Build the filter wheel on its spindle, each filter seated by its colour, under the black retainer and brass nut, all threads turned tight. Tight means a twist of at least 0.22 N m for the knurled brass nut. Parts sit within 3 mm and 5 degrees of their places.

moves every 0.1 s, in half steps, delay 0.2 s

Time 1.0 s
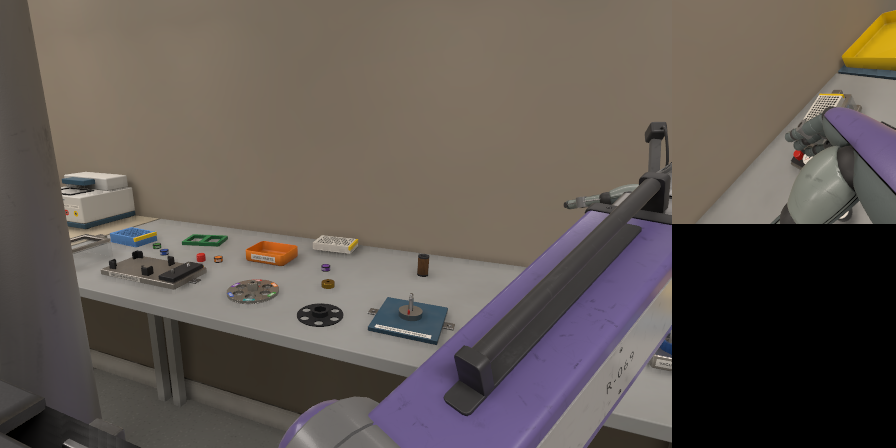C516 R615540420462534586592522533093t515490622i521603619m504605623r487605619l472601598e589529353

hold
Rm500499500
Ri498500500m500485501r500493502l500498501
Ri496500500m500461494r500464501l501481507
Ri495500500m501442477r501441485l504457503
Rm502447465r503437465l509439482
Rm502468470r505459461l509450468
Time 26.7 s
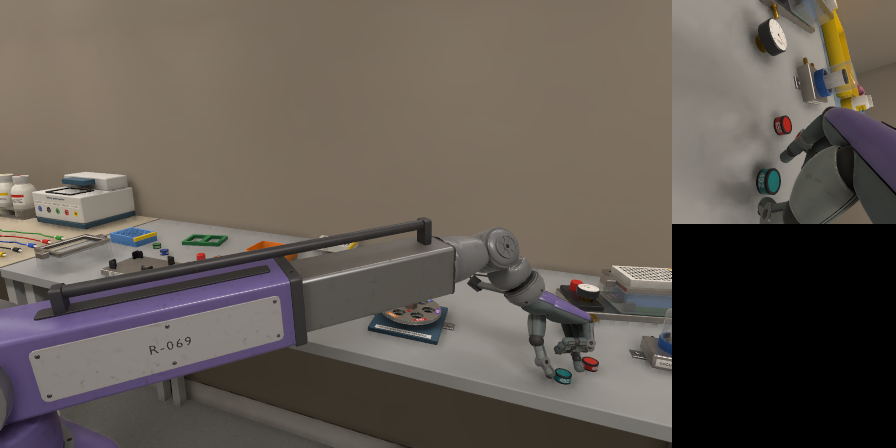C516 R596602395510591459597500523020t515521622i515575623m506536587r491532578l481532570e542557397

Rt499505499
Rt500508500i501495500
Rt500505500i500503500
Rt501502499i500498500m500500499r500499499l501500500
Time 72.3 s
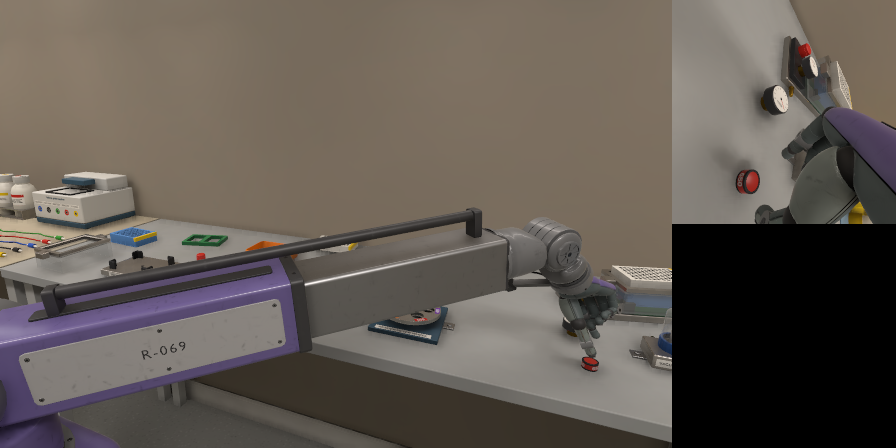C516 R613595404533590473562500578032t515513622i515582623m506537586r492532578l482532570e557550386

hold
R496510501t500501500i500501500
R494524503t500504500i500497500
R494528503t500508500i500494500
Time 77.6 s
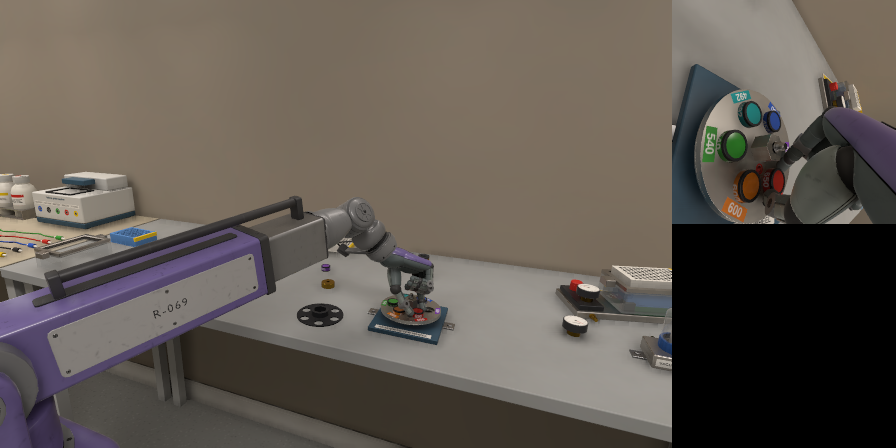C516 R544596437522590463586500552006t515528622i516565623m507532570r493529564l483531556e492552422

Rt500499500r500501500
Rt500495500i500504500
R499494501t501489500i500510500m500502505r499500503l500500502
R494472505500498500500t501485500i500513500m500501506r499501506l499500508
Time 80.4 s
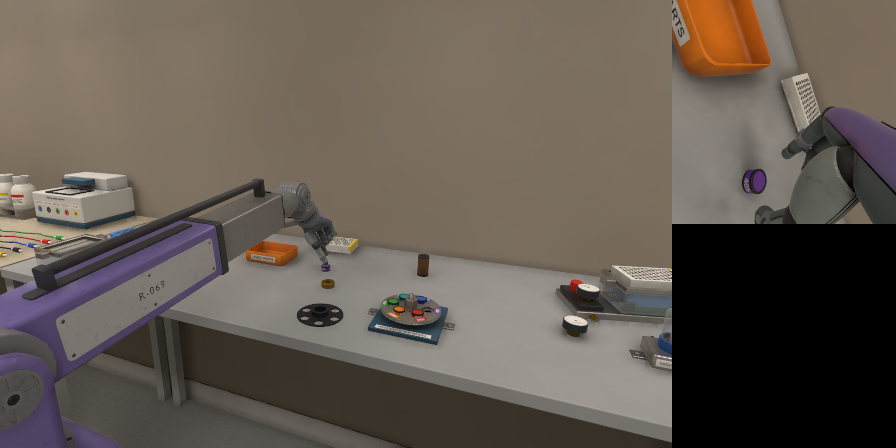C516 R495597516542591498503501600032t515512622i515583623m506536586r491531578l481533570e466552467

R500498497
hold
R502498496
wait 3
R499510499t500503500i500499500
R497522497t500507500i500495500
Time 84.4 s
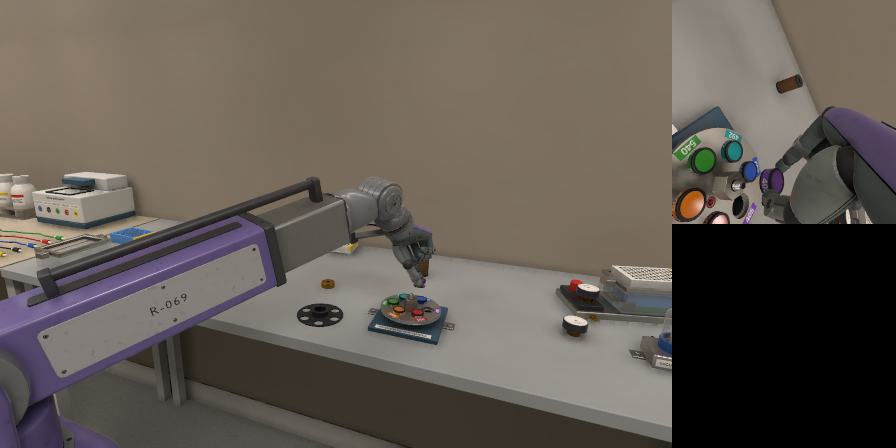C516 R547585447539591487531500595005t516527621i516563622m507532570r492528565l483531557e501542413

R502532496499504499500
hold
hold
R499498499
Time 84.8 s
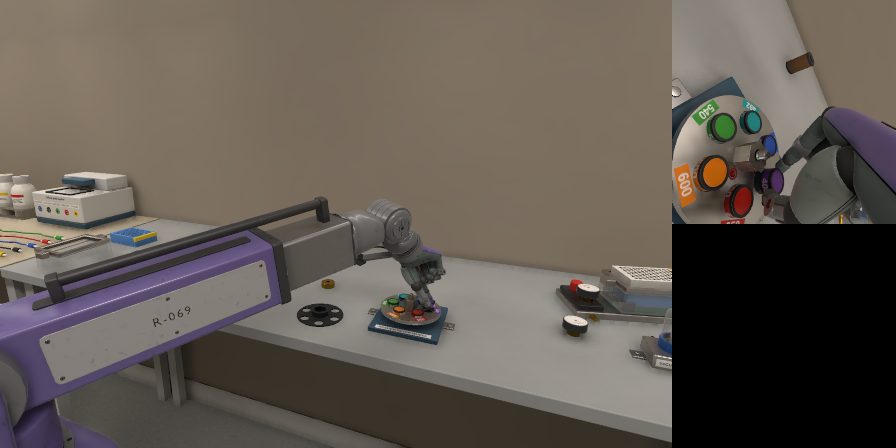C516 R550594443539591486534500594005t516527621i516562622m507532570r492528565l483531557e504550409

hold
hold
hold
R500498500
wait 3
R499500499501500499500
R499502499506500497500
R497506497507500496500
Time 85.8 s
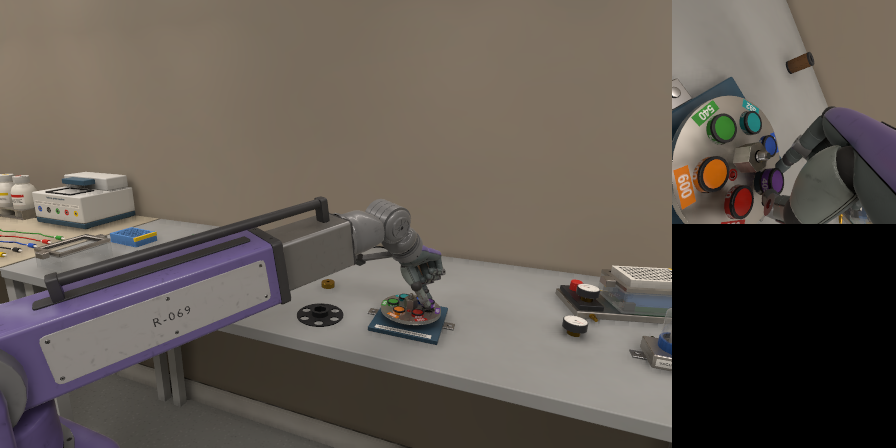C516 R550594443539591486534500594005t516527621i516562622m507532570r492528565l483531557e504550409

R497510497
R497510500
R500508500
hold
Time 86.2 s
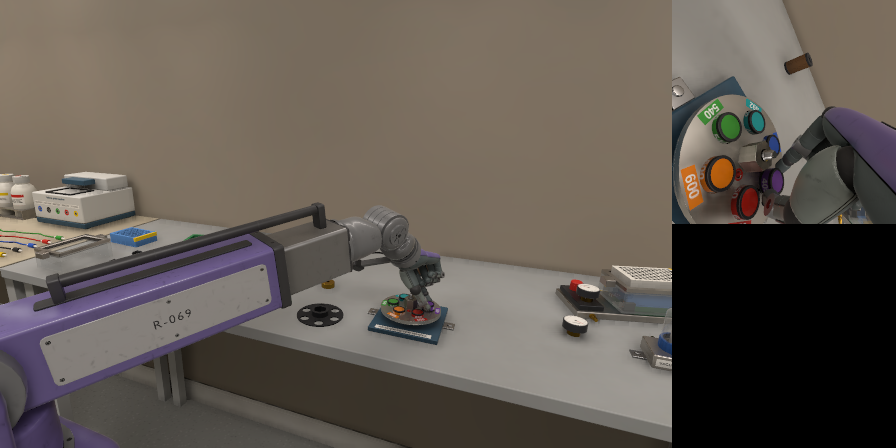C516 R550596443541591489534496594005t516527621i516562622m507532570r492528565l483531557e503552407

hold
hold
R497500500500498500500t502505499i500495499
Rt501500500i499500500r500500499
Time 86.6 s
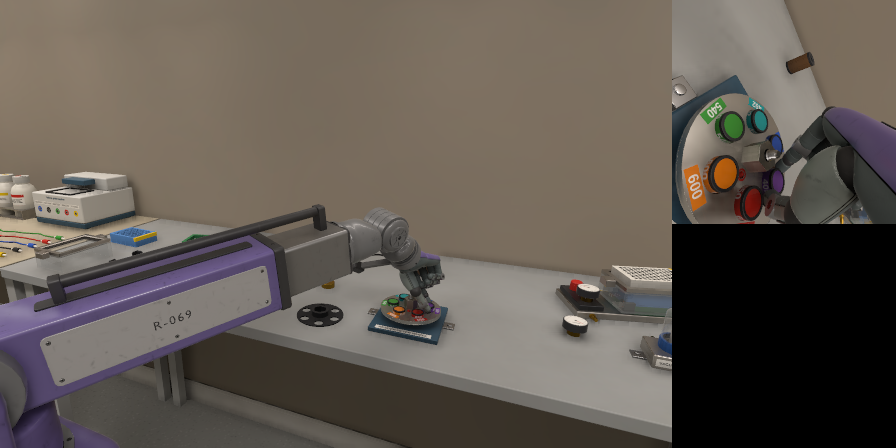C516 R550596443541591489534496594005t514528621i516563622m507532570r492528565l483531557e503553407

Rt500499500i500501500r500500499
Rr499500500
Rt501499500i501501500r499500500
Rt501498500i500501500r500500499
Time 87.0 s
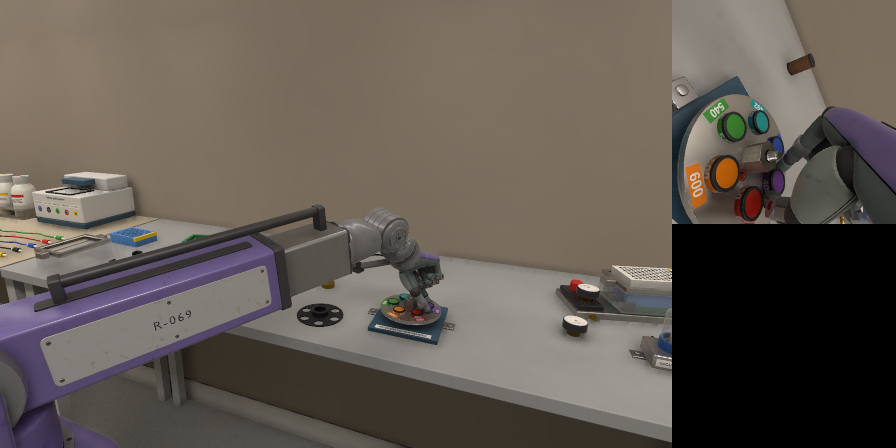C516 R550596443541591489533496594007t514527621i516564623m507532570r492528565l483531557e503553407

Rt501494500i499505500m500500501r501500500l500500501
R501498499t501492500i499509500m500500506r500500503l500500502
R501492499t502492501i499507500m500502510r500502509l500500509
R500488500t502493501i500506500m500502507l500500506
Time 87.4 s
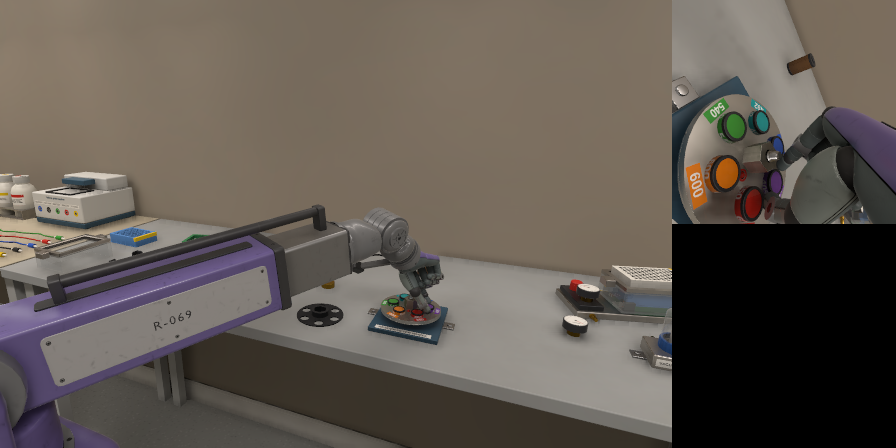C516 R550596443541591489533496594010t514524621i516566623m507532571r492528566l483531557e503553407

Rt501499501i500502500m500501504l499501509
R499496499t500503500i500499500m500501503r500502504
R499498499t499505500l500501506
Rt499505500m500501503r500501503l500501502
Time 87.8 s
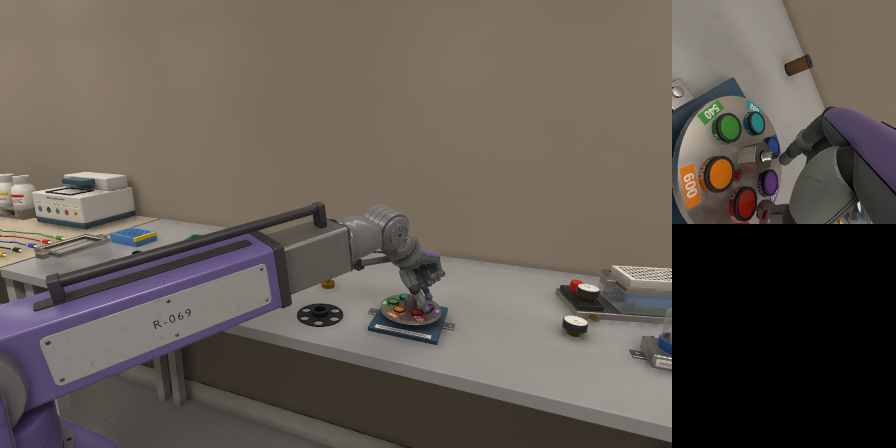C516 R550595443541591489533496594021t516518622i515573623m507533579r492530575l482531566e503552407

Rm499501503l500501502
R492486500500496500500t500495500i500507500m499501503l500501502
R479464500500492500500t500490500i500510500m500501503
R457456504500484500500t500487500i500513500m500501503
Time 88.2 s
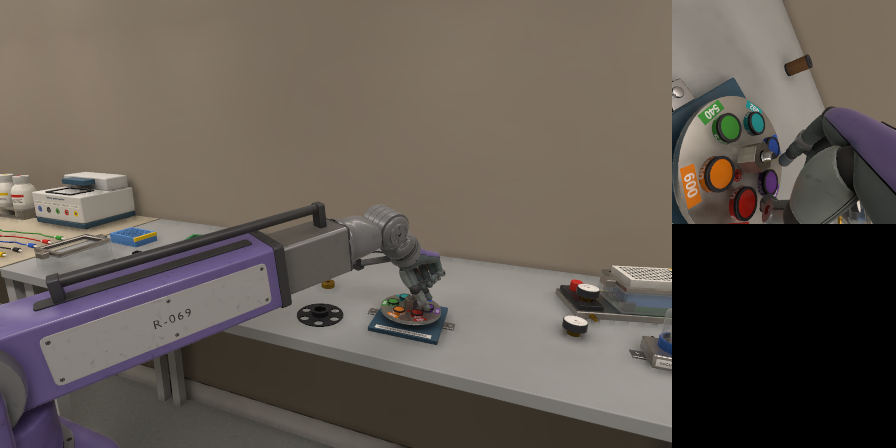C516 R550595443541591489533496594016t515523622i515572623m506534583r492531578l482532569e503552407

R434466508500472500500t500490500i499510500m500501503
R420482507499462501500i500506500m500501502
R420492507500460503500t500497500
R425498506498460504500
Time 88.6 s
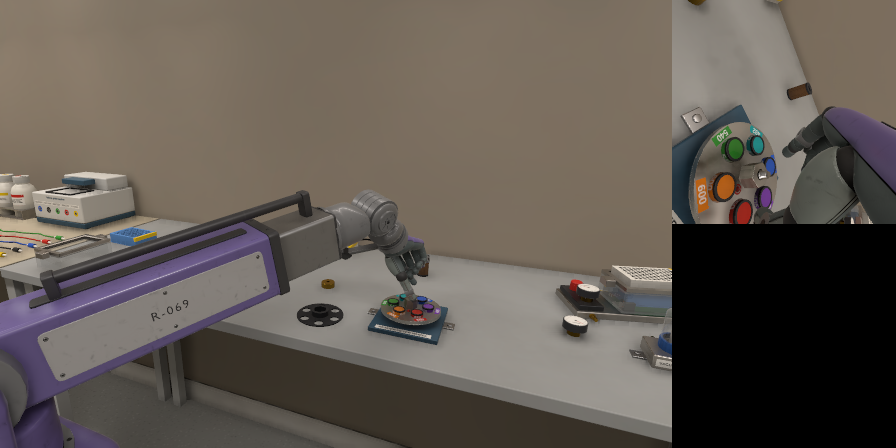C516 R540588445542590495518497598036t515510622i515586623m506535586r492531579l482532570e498546406

R429500505498460504500
R432500505498458504500
R430500507500458503500
R432500508499460501500
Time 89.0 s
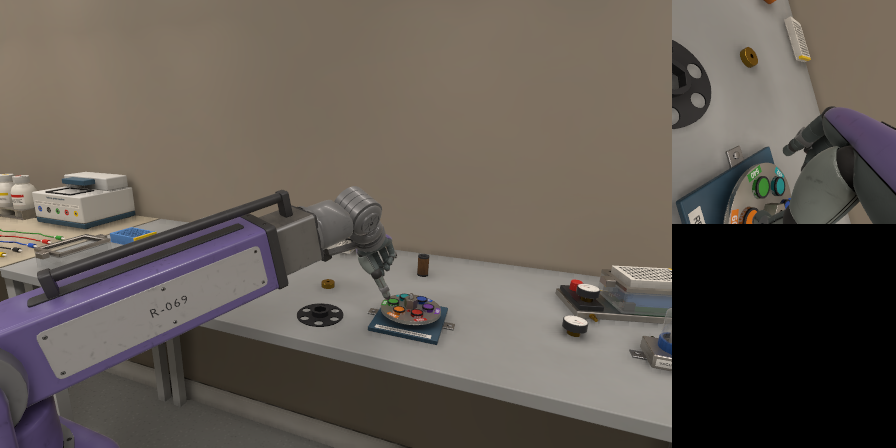C516 R525587446541591506490498600039t515508622i515587623m507536587r492531579l482532570e491545402

R432500508497460503500
R433500507497460503500
R430502507497460503500
R429510508499460501500
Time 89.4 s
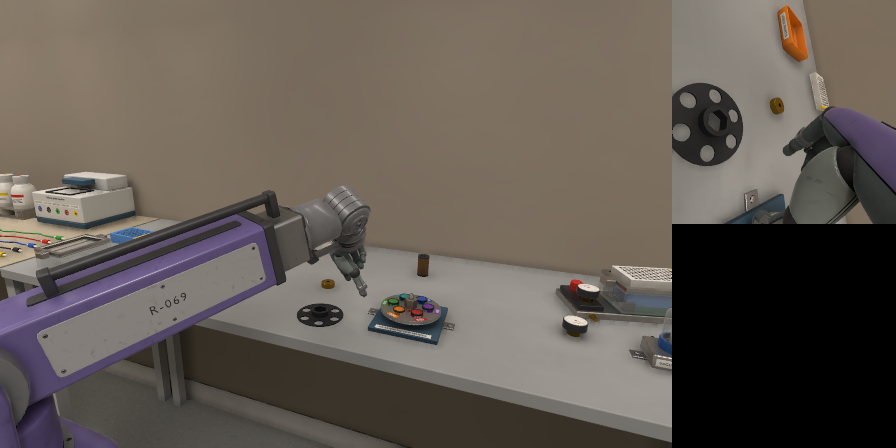C516 R510587448537592516463499593039t515508622i515587623m507536587r492531579l482532570e486545401

R429522508500460503500
R443534506498466504500
R467544503497474503500
R484538501499484501500
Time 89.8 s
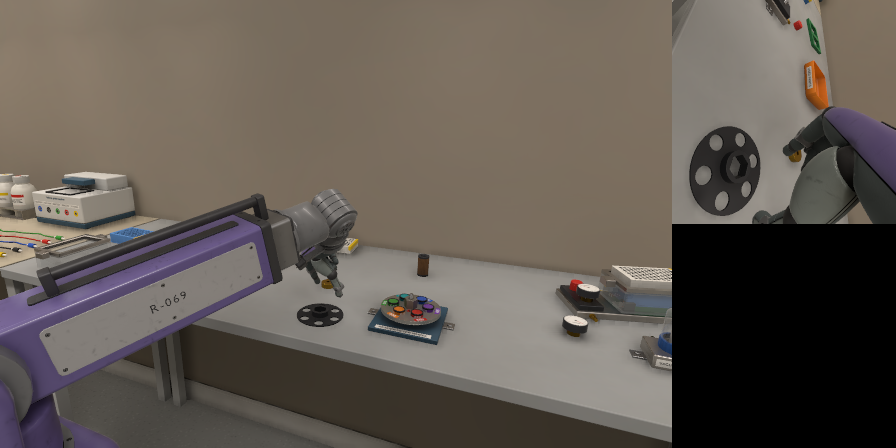C516 R496590450531592524439500579039t515508622i515587623m507536587r492531579l482533570e481547403

R494520500
hold
hold
hold
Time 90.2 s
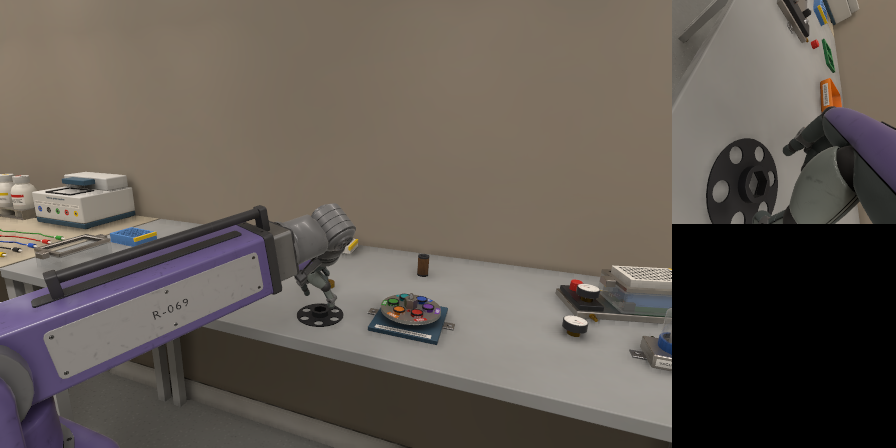C516 R493596451528592526432500573039t515508622i515587623m507536587r492531579l482532570e481552404

R499512499t500504500i500496500
R499524499t500507500i500492500
R499530499t500510500i499489500
R500526500t500509500i499489500
R500516500i500489500
